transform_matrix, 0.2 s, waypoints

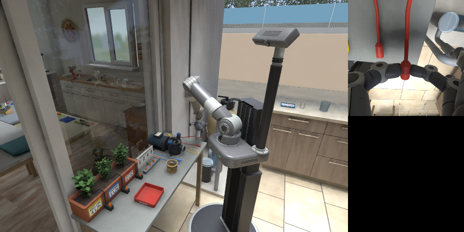R 10 -520 69, -14 1 -99, -61 -79 8, 11, tips 0 -19 157, 30 95 176, 0 15 159, -30 94 176. Base. Camera 695 963 1018, -25 -88 -41, -96 28 -1
matrix: 0.782 -0.608 -0.140 0.010 -0.613 -0.790 0.009 -0.520 -0.116 0.079 -0.990 0.069; gripper: 0.011; thumb: 0.000 -0.019 0.157; index: 0.030 0.095 0.176; middle: 0.000 0.015 0.159; ring: -0.030 0.094 0.176
base: 0.000 0.000 0.000

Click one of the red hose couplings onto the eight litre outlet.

matrix: 0.674 -0.724 -0.146 0.017 -0.737 -0.673 -0.068 -0.510 -0.049 0.154 -0.987 0.092; gripper: 0.000; thumb: 0.000 0.000 0.146; index: 0.030 0.096 0.176; middle: 0.000 -0.015 0.138; ring: -0.030 0.095 0.176
